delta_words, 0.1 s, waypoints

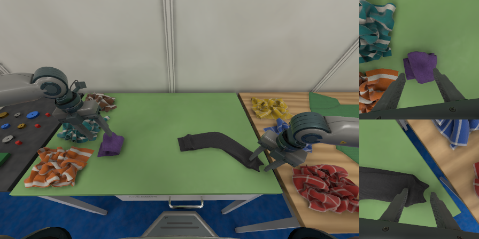R 342 547 241, -6 100 5, 71 8 -70, 56. L -341 468 331, 8 100 2, 99 -8 14, 70. Base. Head 0 48. Camera 1373, 0 75 67, 100 0 0

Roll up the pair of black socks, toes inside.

R down 10 tipaway 0 L right 0 tipaway 0 B499499500 E501500
